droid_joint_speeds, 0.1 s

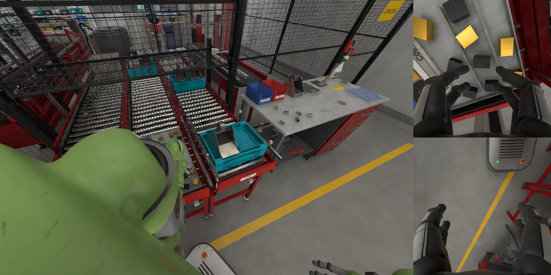R joints 19 -40 67 90 108 162 -1, 354 -292 171, 0 0 -100, 0 100 0, 126, tips 18 -74 147, 18 74 147, -18 74 147, -18 -74 147. L joints 50 -38 81 50 143 113 -138, 300 461 69, 0 0 -100, 64 -77 0, 47, tips 18 32 146, 18 -31 146, -18 -31 146, -18 31 146. Torso joints 790. Base. Head 43 46. Camera 90 56 839, 51 48 -72, 68 -73 0

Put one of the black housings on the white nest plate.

[-0.01, 0.00, 0.00, 0.00, 0.00, 0.00, 0.00, 0.00, 0.000, 0.000, 0.000, 0.000, 0.000, 0.000, 0.000, 0.000, 0.000, 0.000, 0.000, 0.000, 0.02, 0.17, -0.24, -0.10, 0.11, -0.22, 0.00, 0.62, 0.000, 0.000, 0.000, 0.000, 0.000, 0.000, 0.000, 0.000, 0.000, 0.000, 0.000, 0.000, -0.001, 0.000, 0.000, 0.00, 0.00, 0.00]
